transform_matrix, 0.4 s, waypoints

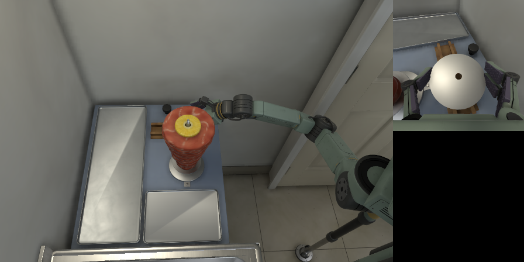R 845 46 90, 71 30 -64, 43 -90 5, 104. Base. Camera 388 591 1089, 33 -43 -84, -75 -66 4
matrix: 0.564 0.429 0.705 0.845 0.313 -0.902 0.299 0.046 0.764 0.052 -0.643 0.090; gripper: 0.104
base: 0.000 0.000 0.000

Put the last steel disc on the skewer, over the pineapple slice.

matrix: 0.538 0.556 0.633 0.893 0.326 -0.830 0.452 0.065 0.777 -0.037 -0.628 0.219; gripper: 0.100
